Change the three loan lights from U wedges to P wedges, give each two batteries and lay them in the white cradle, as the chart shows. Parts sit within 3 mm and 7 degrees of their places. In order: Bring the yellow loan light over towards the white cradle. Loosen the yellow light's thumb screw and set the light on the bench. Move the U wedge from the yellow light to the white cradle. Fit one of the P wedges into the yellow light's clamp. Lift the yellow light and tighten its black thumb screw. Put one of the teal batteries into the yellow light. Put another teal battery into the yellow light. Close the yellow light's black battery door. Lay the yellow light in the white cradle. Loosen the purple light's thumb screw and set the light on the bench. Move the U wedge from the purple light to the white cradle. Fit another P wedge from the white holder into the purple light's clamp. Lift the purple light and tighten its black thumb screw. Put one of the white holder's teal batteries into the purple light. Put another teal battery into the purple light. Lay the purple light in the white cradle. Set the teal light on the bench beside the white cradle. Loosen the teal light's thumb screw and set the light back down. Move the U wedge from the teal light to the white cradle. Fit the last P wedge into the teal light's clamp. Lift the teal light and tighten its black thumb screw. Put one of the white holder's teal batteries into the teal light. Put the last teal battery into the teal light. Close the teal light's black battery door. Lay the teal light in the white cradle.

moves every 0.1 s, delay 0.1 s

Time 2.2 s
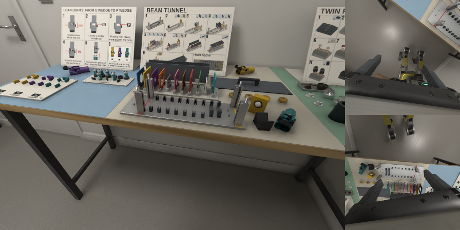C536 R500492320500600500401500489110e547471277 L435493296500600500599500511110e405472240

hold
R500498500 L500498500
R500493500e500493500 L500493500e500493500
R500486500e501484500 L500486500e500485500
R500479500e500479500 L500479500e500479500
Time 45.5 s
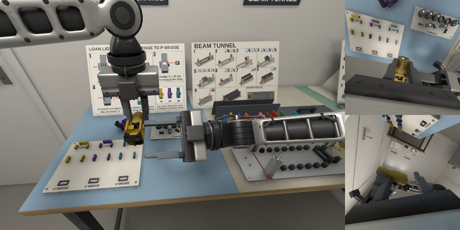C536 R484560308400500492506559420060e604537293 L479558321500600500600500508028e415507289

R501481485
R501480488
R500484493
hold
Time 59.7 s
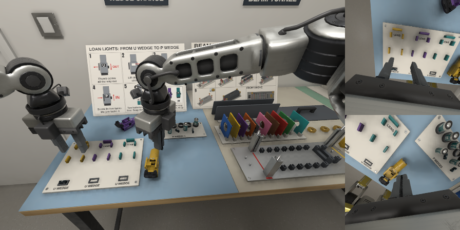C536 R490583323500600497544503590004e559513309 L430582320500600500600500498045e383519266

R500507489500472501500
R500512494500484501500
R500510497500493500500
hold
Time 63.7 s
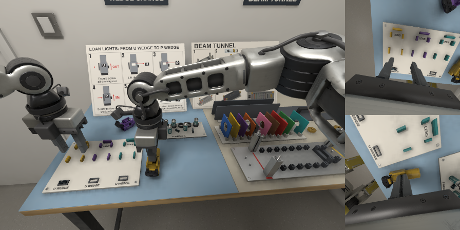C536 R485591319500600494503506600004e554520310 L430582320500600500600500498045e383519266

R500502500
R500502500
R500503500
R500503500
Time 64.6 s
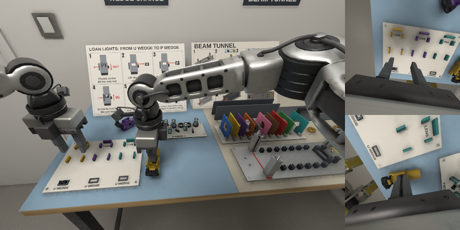C536 R485592319500600494503505600004e554520311 L430583320500600500600500498045e383519266

R500500500500500500506
hold
hold
R500498500
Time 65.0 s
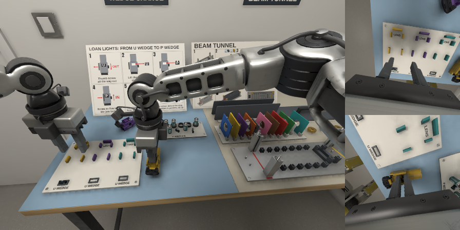C536 R485592319500600495503505600009e554519310 L430582320500600500600500498045e383519266

R500488500
R500476500499501501500 L502500500
R503466498495506505500 L513498501
R507462495489512511530 L527497503
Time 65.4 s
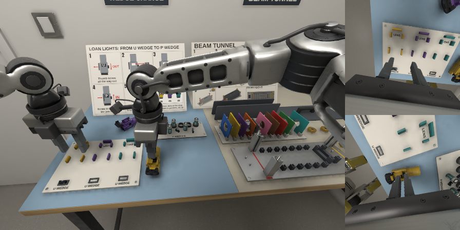C536 R485585319499600493504507600009e555517310 L431582320500600500600500499045e383519266

R511469493482519517500 L540495504
R513479491476524522500 L547495504e527491528
R514483491473526525500 L550498505e531491529
R515482492473527525500 L550501505e534494529
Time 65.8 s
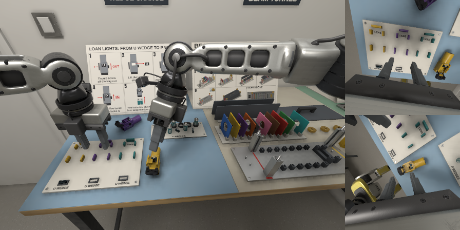C536 R491572315461587468529544585039e579523307 L451580322500600500600500498045e395515278

R515481493474527525500 L551503504e536497528
R514481495474527525500 L550504504500501500500e537499526
R515481496473527525500 L550505505e539501524
R516480498474527524500 L548506505e540502521
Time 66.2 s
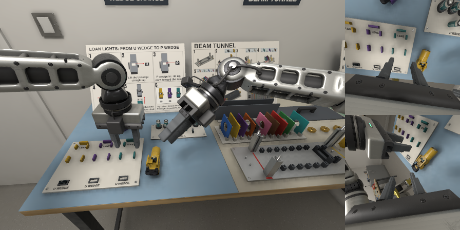C536 R496565313425556464533578552039e597533298 L470582323499600500600501498045e406515287

R517480499475526524500 L540505504500500499500
R517481499476524523500 L529503502
R514485500481519518500 L515501501
R509490501487513512500
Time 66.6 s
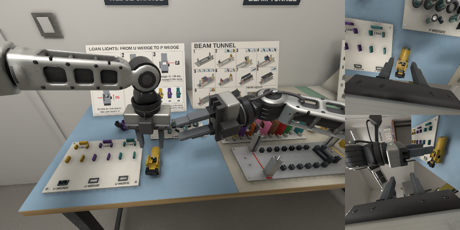C536 R504556313402513487513599507039e616544278 L486584325500600500600500498045e422516294

R504495501493507506500
R501499500
R500500500500500501500
hold
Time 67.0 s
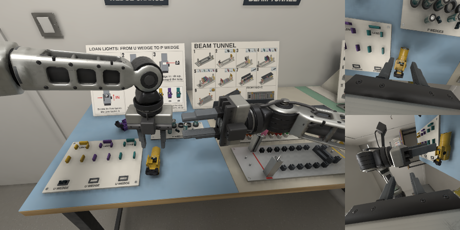C536 R505554313401507492507600500039e618545275 L486584325500600500600500498045e422516294

hold
hold
L500514503500501500500
L501527504
L501531503
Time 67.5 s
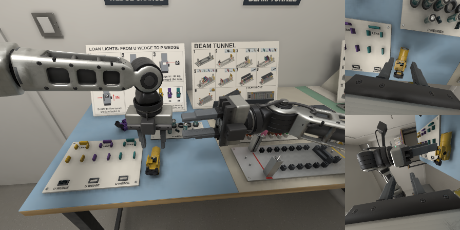C536 R505554313401507492507600500039e618545275 L486588326500600500600500497045e422519295

L501525501
L500515500
hold
hold
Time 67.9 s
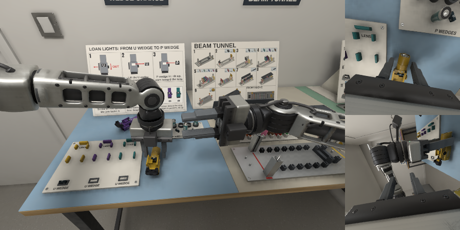C536 R505554313401507492507600500039e618545275 L486596326500600500600500497045e423523296

L500500500500500500460
L500500500500500500460e502496500
L500500500500500500469
hold
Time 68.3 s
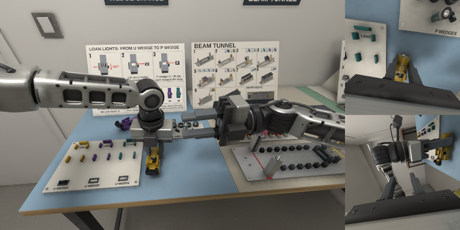C536 R505554313401507492507600500039e618545275 L486596326500600500600500497028e423522296

hold
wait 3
L500488500
L500474500
L499462499
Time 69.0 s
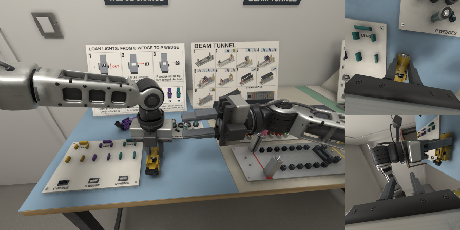C536 R505554313401507492507600500039e618545275 L486593326500600500600500497028e423520295

L497456497500499500500
L493454493500497500500e491475490
R498500499 L489455490499495500500e489475488
R487502498500500503500 L487457489499495500500
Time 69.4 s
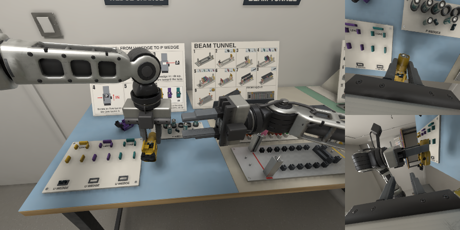C536 R505554313401507492507600500039e618545275 L484575324500600500600500500028e419510291

R474503497500500506500 L486459489500495500500
R467503497499500505500 L489466491500495501500
R466502497500500503500 L493476493
R470501498 L496488497499498500500
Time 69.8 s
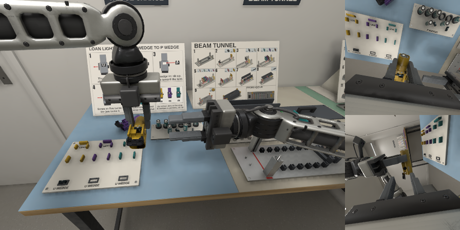C536 R494555312400501492501600500039e611551283 L479559320500600500600500507028e414504287

R475500498
R485500499 L500500500500500500500
hold
hold
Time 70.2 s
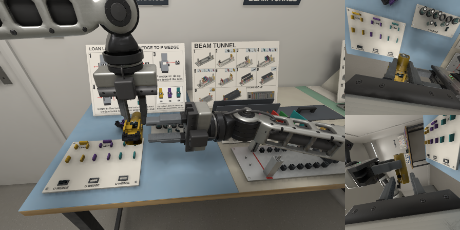C536 R485555311400500492500600500039e607553287 L478557319500600500600500508028e414503286

hold
hold
R497500493499500501500
R494501486 L500499500
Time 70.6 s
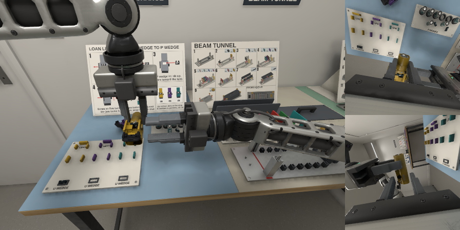C536 R485556310400499492499600500039e606553287 L478557319500600500600500508028e414503286

R494504489499500501500
R496506498
R497504513
R498501524e492497509 L500500500
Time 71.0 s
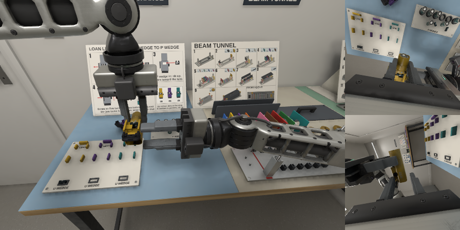C536 R483557308400498491498600499040e606555287 L478557320500600500600500508028e414503287

R500498522
R502495506
R502496487
R502499477
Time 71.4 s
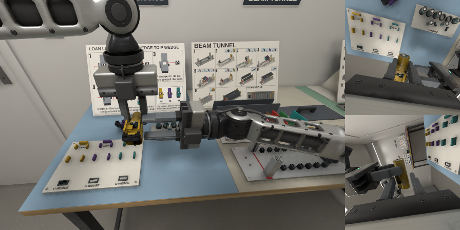C536 R483556313400498492498600499039e604554290 L478557319500600500600500508028e414503286

R501504482
R499505495
R498504513
R497501524
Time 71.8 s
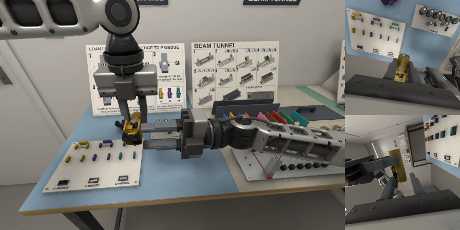C536 R483557309400498491498600499040e605555288 L478557320500600501600500508028e414503287

R499498522
R501495506
R503496488
R503499477
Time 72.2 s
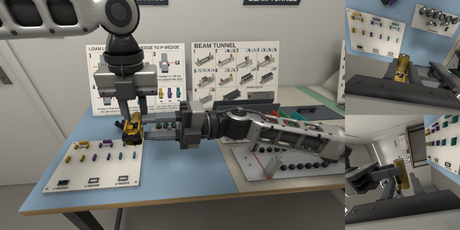C536 R483556312400498492498600499039e605554289 L478557319500600500600500508028e414503286

R501503482
R498505495
R497505513
R498501524
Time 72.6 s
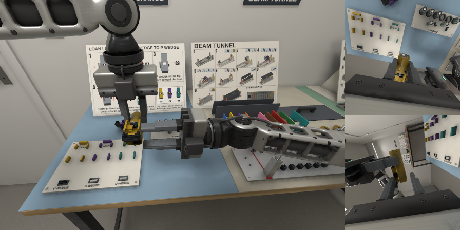C536 R483557309400498491498600499040e605555288 L478557320500600501600500508028e414503287

R500498522
R501495506
R502496487
R502499477
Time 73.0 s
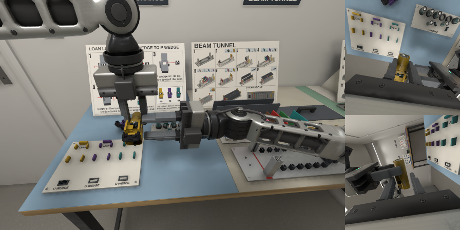C536 R483556313400498492498600499039e604554289 L478557319500600500600500508028e414503286

R501503482
R499505495
R498504513
R497501524
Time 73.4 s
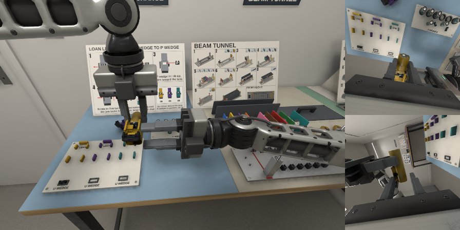C536 R483557309400498491498600499040e605555288 L478557320500600501600500508028e414503287

R499498522
R501495506
R503496487
R503500476
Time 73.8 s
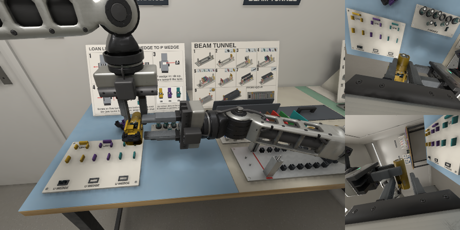C536 R483556313400498492498600499039e604554290 L478557319500600500600500508028e414503286

R501504482
R498505495
R497504513
R498501524
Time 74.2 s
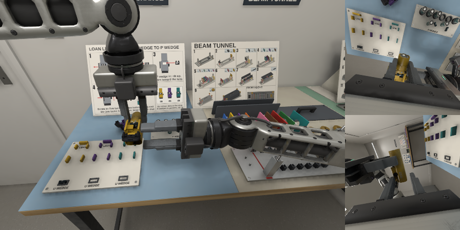C536 R483557309400498491498600499040e605555288 L478557320500600501600500508028e414503287

R500498522
R501495506
R502495487
R502499477
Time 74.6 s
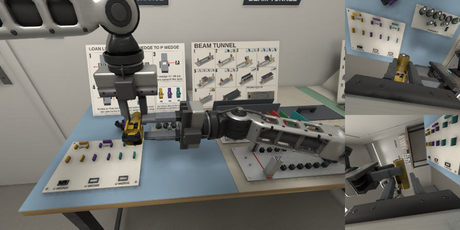C536 R483556312400498492498600499039e605554289 L478557319500600500600500508028e414503286

R501504482
R499506495
R498504513
R497501524
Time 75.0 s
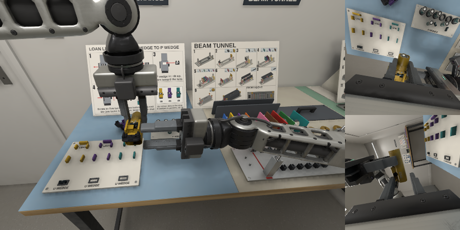C536 R483557308400498492498600499040e606555287 L478557320500600500600500508028e414503287

R499498522e494494508
R501495508
R502495501
R501497500
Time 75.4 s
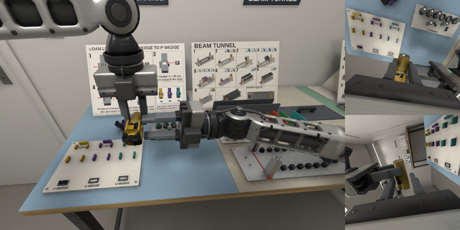C536 R483556314400498492498600499039e604553290 L478557319500600500600500508028e414503287

R500499500
hold
R500500498
R501501487
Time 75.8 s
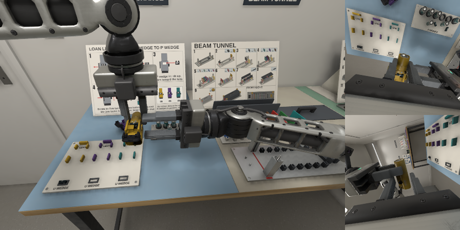C536 R483556314400498492499600499039e604553290 L478557319500600500600500508028e414503287

R502502477501500501500
R501504481
R499505495
R497504513
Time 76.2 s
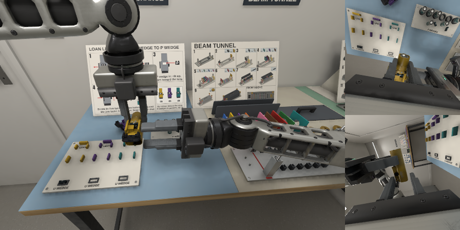C536 R483557307400498492498600500039e606555287 L478557319500600500600500508028e414503287

R497501523
R499498521
R502495507
R503496488
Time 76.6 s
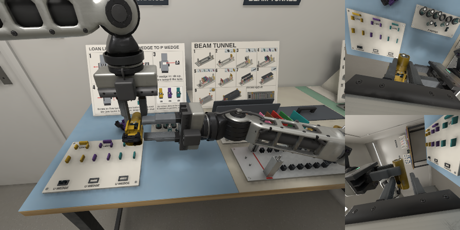C536 R483556314400497492497600500039e604554289 L478557319500600500600500508028e414503286

R502500476
R500504481
R499505494
R499504505
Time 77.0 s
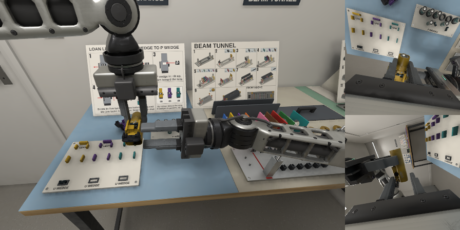C536 R483557307400498492498600500039e606555287 L478557319500600500600500508028e414503287

R499501509
R500497508
R501495505
R501495501
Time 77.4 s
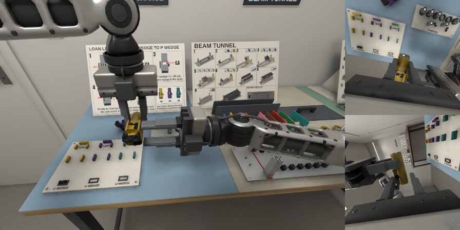C536 R483556310400498492498600500039e605555288 L478557319500600500600500508028e414503286

hold
hold
hold
R515500504501499499500 L496500499495495494500
R527501509503497497500 L492500499489489487500
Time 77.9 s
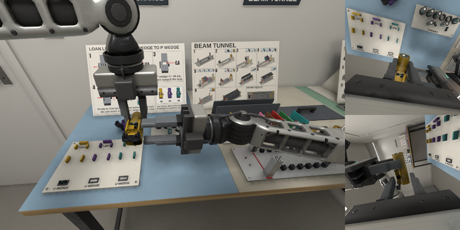C536 R483556310400498492498600500039e605554288 L478557319500600500600500508028e414503287

R520507519512489490500 L488500499484484481500
R505514527522480482484 L486500499482482478500e468523489
R496518532528475476500 L484499499481481477500
R494519533529474474500 L484498499481481477500
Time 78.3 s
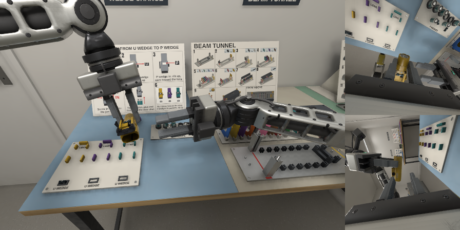C536 R491559317404514477510598518031e604547291 L474557319527595482593480530028e403512284

R495519534529474474500 L485497500481481477500
R495519536529473475500 L485496502480481476500
R495519537530473475500 L485496502480481476500
R495518538530474475500 L484495502481481477500
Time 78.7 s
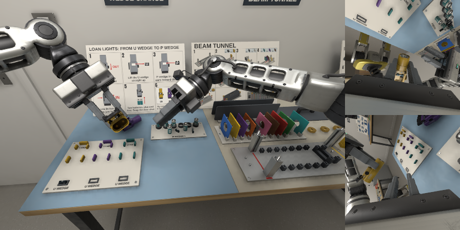C536 R489567332431560460527573563023e581534307 L467556319563572471570464562028e391523277

R496516540530474475500 L484495503481481477500
R496516541530474475500 L483495504481481477500
R496515541529474476500 L482495505481481477500e485545473
R496514539527476478500 L481494505481482477500e488549471
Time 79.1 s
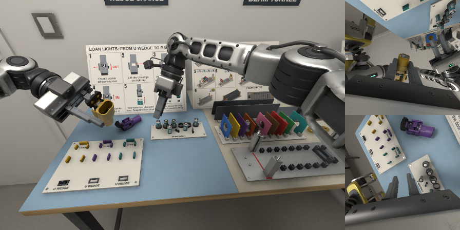C536 R487574349473593475515529594023e553524311 L460554320590537477536468588028e382534267

R497516527518483485500 L481496506482482478500e491538472
R498519514510491492500 L484495506484484480500e494532472
R500517506505496497500 L487496505486486483500e499534476
R499510502 L487497504488488485500e502533478
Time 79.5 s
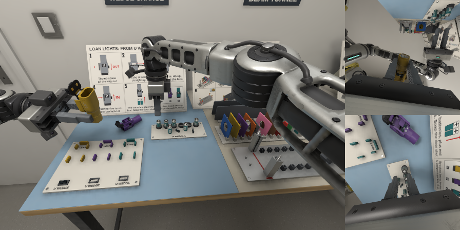C536 R486580361499600498493502600023e536524309 L453551323600503497503487599028e378552255

L490498503492492490500e502522485
R499500499500500500500 L495499501497497495500
hold
R500500500 L501500500500500500500
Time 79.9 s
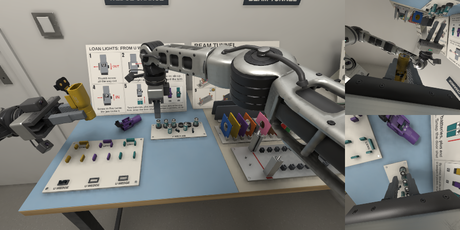C536 R486582361500600500492500600023e535524309 L448550324599488510490500600028e378561248

hold
L500500500
hold
R500506500
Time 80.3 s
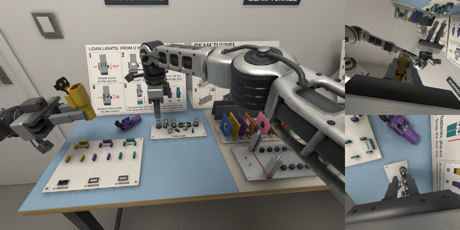C536 R486582361500600500492500600023e535524309 L448550324599488510490500600028e378561248

R500517501
R500523501
R500521500
R500513500
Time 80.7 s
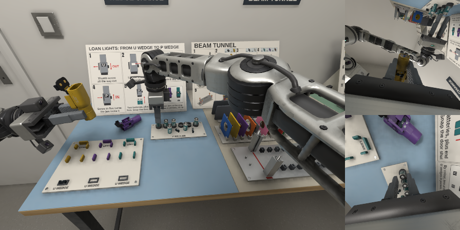C536 R486590362500600500492500600023e535528309 L448550324599488510490500600028e378561248

hold
hold
R500500500500500500490
hold
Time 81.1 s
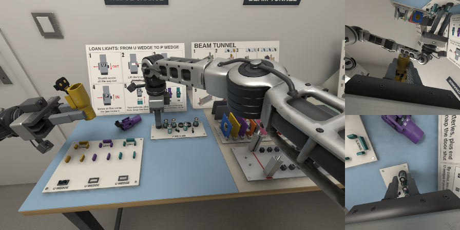C536 R486591362500600500492500600015e535529309 L448550324599488510490500600028e378561248

R500500500
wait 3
R500487500
R499475498500500501500
R496477486500500504500e519479503
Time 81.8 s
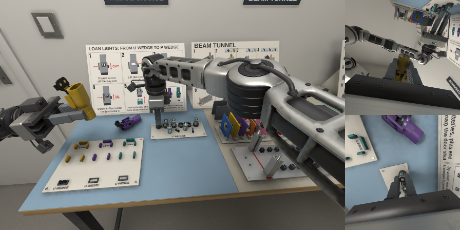C536 R486588362500600500492500600015e536527309 L448550324599488510490500600028e378561248

R493488473499500507500e534479503
R492494463499500510500
R489498455499500513500
R489501453498500513500
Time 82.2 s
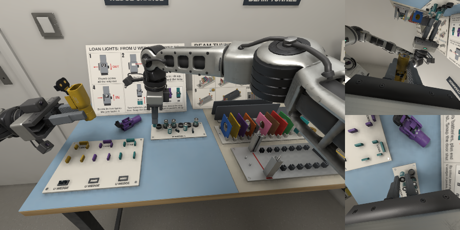C536 R483583349488599500492499600015e551520310 L448551324599488510490500600028e378561248

R491502461498500511500
R493501474499500508500
R497501488
hold
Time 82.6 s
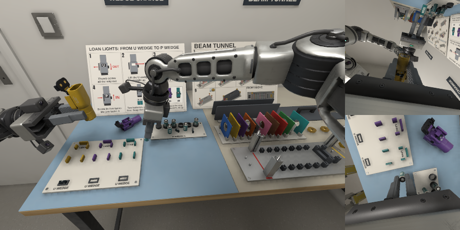C536 R479584336475597499492499600015e559519310 L448551324599488510490500600028e378561249

R500501500499500500500
hold
R502504500499500503500
R506512501499500511500
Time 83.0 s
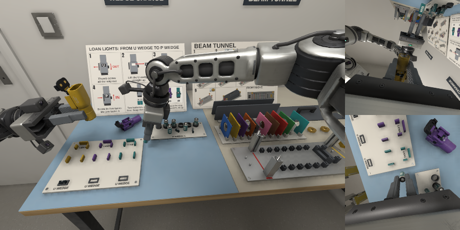C536 R479584335474597498492500600015e560520310 L448551324599488510490500600028e378561248

R509519501499500516500
R511520501499500517500
R510516500499500513500
R509512501499500505500
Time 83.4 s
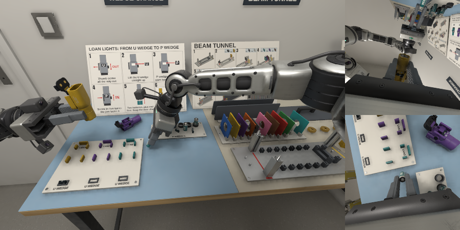C536 R483591335454589496492500600015e575530309 L448551324599488510490500600028e378561248

R509509501500500497500
R510509501501500490500
R510511501501500484500
R509511501501500481500
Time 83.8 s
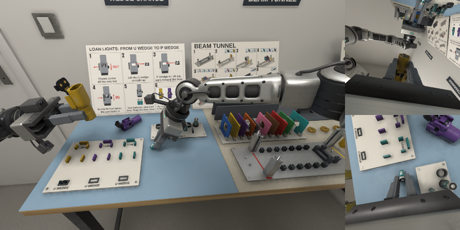C536 R487594336457590497492500600016e575530309 L448551324599488510490499600028e378561249

R508510500502500479500
R507508500502500478500
R504504501502500480500
R503504500501500484500
